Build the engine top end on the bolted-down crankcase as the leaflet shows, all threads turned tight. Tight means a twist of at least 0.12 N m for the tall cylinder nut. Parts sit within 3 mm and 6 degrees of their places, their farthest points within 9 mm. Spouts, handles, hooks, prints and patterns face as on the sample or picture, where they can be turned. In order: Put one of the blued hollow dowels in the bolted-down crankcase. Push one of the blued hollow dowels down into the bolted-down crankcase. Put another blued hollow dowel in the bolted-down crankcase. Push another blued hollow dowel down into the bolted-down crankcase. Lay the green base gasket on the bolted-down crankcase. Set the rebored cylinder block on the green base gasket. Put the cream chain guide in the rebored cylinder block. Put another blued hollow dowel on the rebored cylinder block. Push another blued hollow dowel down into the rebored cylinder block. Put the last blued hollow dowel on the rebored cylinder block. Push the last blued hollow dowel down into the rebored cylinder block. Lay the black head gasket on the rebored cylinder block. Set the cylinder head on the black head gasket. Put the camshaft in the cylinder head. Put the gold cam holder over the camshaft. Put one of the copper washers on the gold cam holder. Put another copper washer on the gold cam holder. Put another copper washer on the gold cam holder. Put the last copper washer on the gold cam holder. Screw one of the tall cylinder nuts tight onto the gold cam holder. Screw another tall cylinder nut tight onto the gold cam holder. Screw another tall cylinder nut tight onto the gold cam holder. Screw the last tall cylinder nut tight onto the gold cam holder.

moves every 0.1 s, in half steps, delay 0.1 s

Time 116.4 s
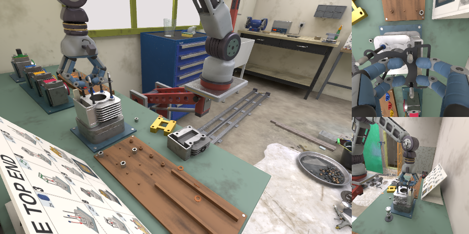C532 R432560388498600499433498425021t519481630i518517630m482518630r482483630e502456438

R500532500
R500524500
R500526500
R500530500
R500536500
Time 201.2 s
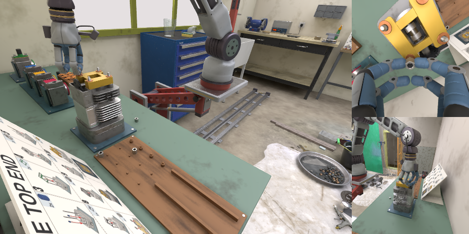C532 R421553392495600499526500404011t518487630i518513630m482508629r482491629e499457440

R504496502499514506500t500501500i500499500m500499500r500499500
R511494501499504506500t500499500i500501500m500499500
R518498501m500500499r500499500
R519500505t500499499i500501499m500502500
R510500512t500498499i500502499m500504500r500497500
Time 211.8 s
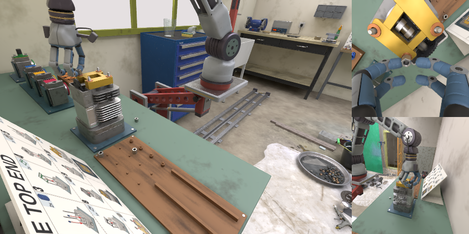C532 R420553391492600500508501400020t518481632i518517631m482517631r482483630e500457440

R474500521
R450500505
R456502484
R484500474
R528500477
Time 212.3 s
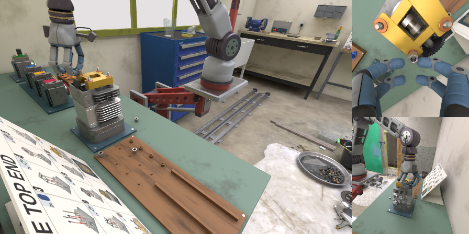C532 R417554394493600500507500400018t518483631i518518631m482517631r482483630e498458441

R550500495500500503500t500498500i500501500m500501500r500499500
R542498510499508508500
R516498513500518516500
R487496513499526521500
R481498508500528523500
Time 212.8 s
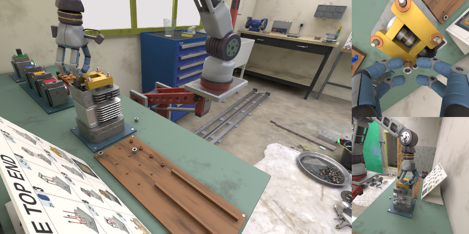C532 R423553393487599500502500400021t518481631i518518631m482518631r482482630e504454441

R487498503500520516500
R493498501
hold
hold
hold
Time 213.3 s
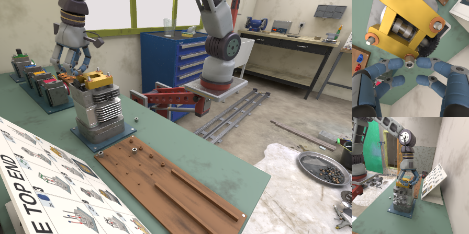C532 R420553394476597503489500401021t518481631i518518631m482518631r482482630e506452441

R503500503502518506500t500504500i500496500m500496500r500503500
R502498506503530510500t500506500i500494500m500495500r500505500
R503498503502526509500m500495500
Rt500504500i500494500m500495500r500505500
Rt500498500i500500499m500495500r500505500
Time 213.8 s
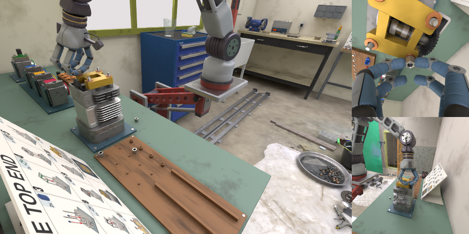C532 R421552394473596507475500403012t518486631i518514631m482514631r482486630e507452441

R500500500500502500500m500495500r500505500
R498502501500510500500m500495500r500505500
R500502503500524500500m500495499r500505500
R502500506500548500500m500495500r500505500
R506500508500570500500t500509496i500488494m500490493r500510494
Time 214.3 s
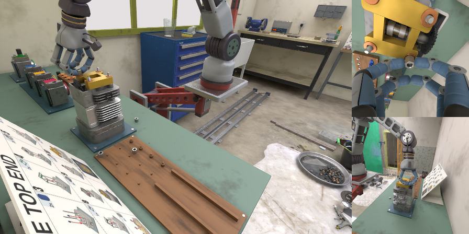C532 R421553395473596511463500407014t518484631i518515631m482507631r482493631e506453440

R508500509500586500500t500517490i500478486m500480484r500519485
R509500511500592500500t500522485i500471478m500473475r500526476
R512500508500596500500
R512500506500596500500i500470478m500474478
R512500506502596499500r500526479
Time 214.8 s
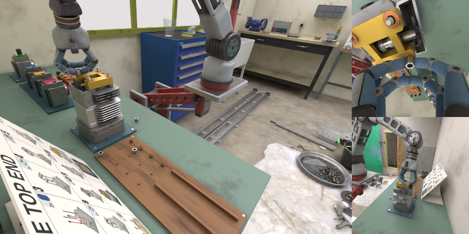C532 R423553397488596526410500457011t517487631i518514630m482505629r482495629e502458435

R513500503502596499500t502520485
R513500500500596500500
R514500499500596500500
R513500497500592500500
R511500494500584500500
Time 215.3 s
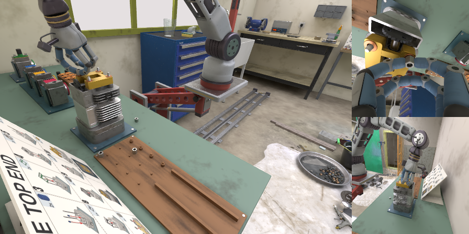C532 R427552398511596527407500537009t518487631i518512630m482505629r482495629e495465433

R508500494500564500500
R505502493500542500500t500521483
R501502494500522500500
hold
R499502496
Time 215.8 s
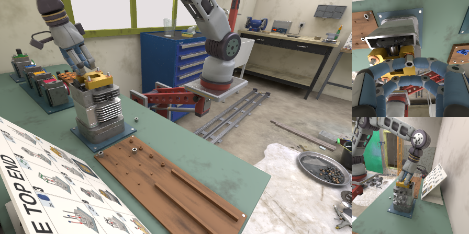C532 R429552397521595521429500570010t518487632i518513630m482505629r482495629e492467434

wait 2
R499502496503500497500t501512492i500483491m500485490r500515490
R499500496505500493500t500499500i500499500m500499500r500501500
Ri500500501m500500501r500500501
Rm500501500r500499500
Rt500499499i500500499
